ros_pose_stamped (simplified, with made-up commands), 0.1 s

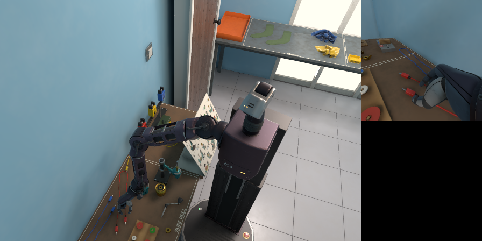R 390 -424 42, 39 30 -87, 61 -79 0, 15, tips 13 20 104, 12 58 105, 5 37 62, -9 33 56, -18 33 50. Base. Camera 723 84 1373, -58 -33 -74, -52 86 2
pose: {position: {x: 0.3896, y: -0.4242, z: 0.0416}, orientation: {x: -0.915, y: -0.313, z: -0.242, w: 0.081}}
gripper: {position: 0.0147}
thumb: {thumb_x: 0.0127, thumb_y: 0.0201, thumb_z: 0.1043}
index: {index_x: 0.0123, index_y: 0.0582, index_z: 0.1053}
middle: {middle_x: 0.0055, middle_y: 0.0366, middle_z: 0.0624}
ring: {ring_x: -0.0086, ring_y: 0.0334, ring_z: 0.0560}
little: {little_x: -0.0183, little_y: 0.0327, little_z: 0.0502}
base: {forward: 0.0000, left: 0.0000, turn_left: 0.000}

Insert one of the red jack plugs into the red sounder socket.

pose: {position: {x: 0.3970, y: -0.4172, z: 0.0249}, orientation: {x: -0.915, y: -0.312, z: -0.242, w: 0.081}}
gripper: {position: 0.0146}
thumb: {thumb_x: 0.0128, thumb_y: 0.0194, thumb_z: 0.1045}
index: {index_x: 0.0122, index_y: 0.0578, index_z: 0.1053}
middle: {middle_x: 0.0054, middle_y: 0.0368, middle_z: 0.0625}
ring: {ring_x: -0.0087, ring_y: 0.0334, ring_z: 0.0559}
little: {little_x: -0.0179, little_y: 0.0331, little_z: 0.0498}
base: {forward: 0.0000, left: 0.0001, turn_left: 0.000}
